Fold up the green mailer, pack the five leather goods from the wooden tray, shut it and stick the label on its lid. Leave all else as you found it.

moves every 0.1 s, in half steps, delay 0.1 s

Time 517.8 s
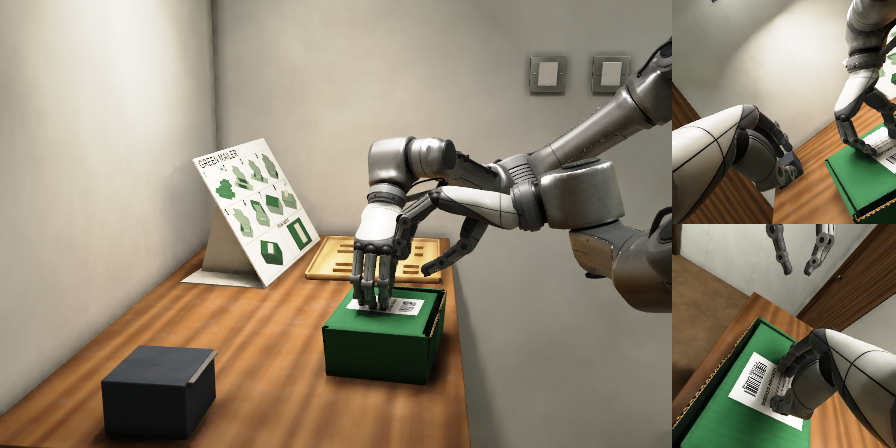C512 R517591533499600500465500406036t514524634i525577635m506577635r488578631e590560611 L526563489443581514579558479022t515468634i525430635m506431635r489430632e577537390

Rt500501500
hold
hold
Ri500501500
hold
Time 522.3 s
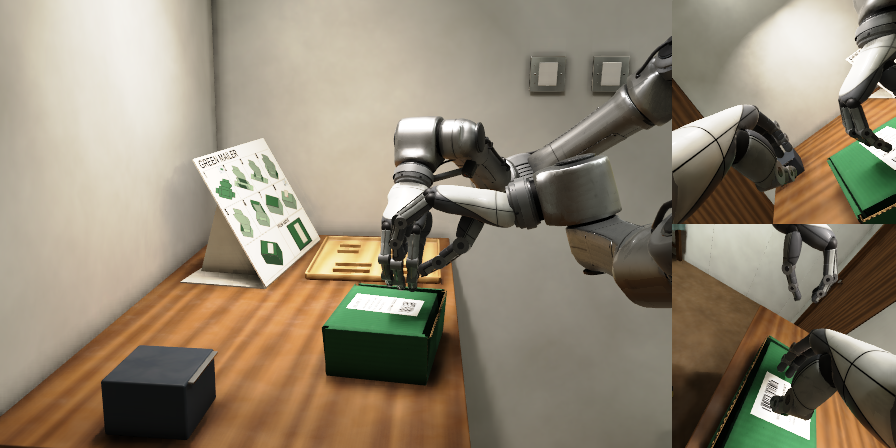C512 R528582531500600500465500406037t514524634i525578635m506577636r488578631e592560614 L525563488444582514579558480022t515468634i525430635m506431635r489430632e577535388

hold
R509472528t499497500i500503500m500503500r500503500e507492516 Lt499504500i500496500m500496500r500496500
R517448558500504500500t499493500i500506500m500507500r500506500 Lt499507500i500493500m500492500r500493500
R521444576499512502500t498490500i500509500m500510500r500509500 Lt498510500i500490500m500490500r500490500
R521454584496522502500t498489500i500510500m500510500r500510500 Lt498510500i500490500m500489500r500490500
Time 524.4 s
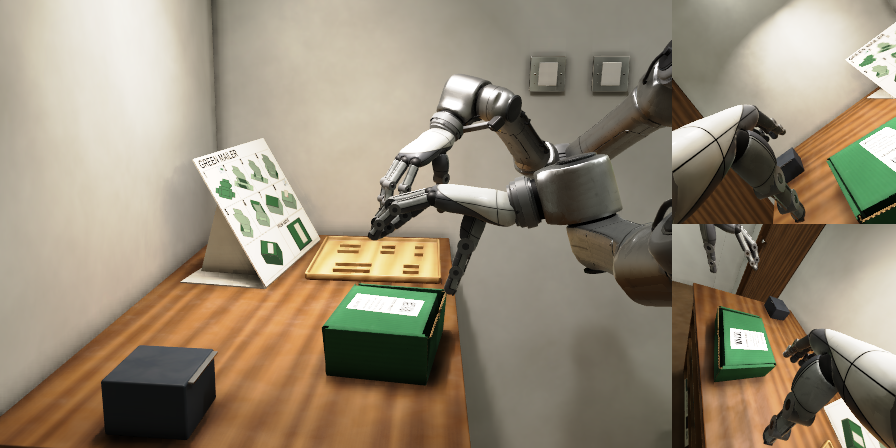C512 R537564577493600495419491442103t509490633i525612635m506612635r488614632e621558641 L525563489444582514579558480104t509510633i525392636m507388636r489387631e577535388

hold
hold
hold
hold
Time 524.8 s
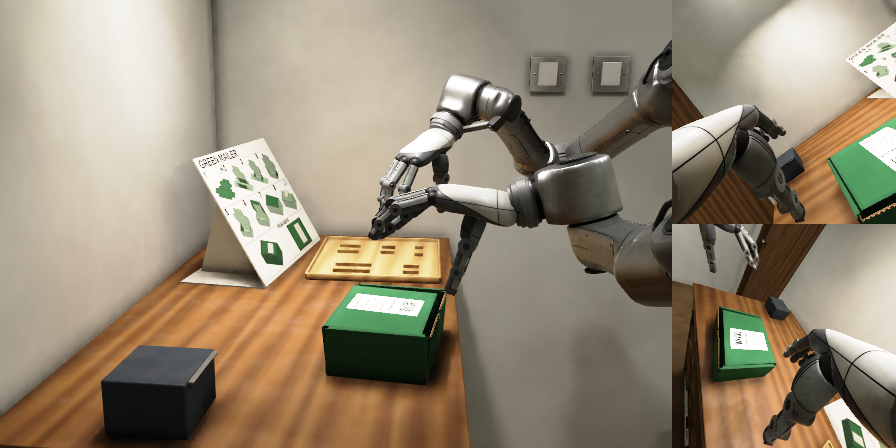C512 R537564576493600495419491442103t509490633i525612635m506612635r488614632e621558641 L525563489444582514579558480104t509510633i525393636m507388636r489387631e577535388

hold
hold
hold
hold
hold
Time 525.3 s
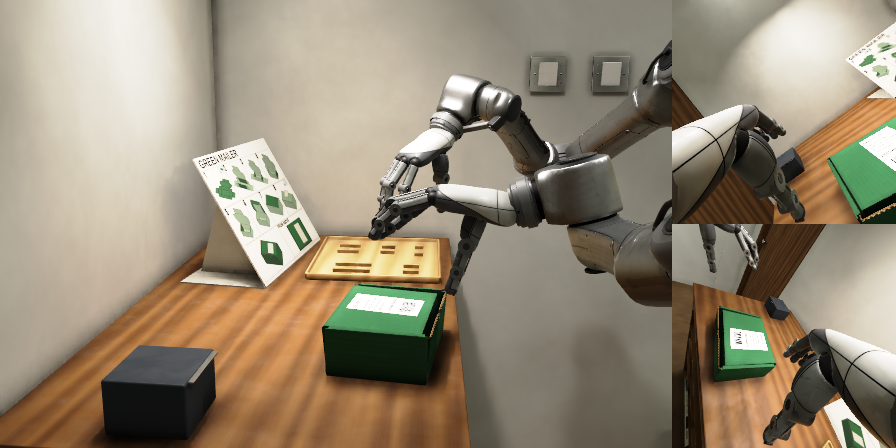C512 R537564576493600495419491442103t509490633i525612635m506612635r488614632e621558641 L525563489444582514579558480104t509510633i525393636m507388636r489387631e577535388

done
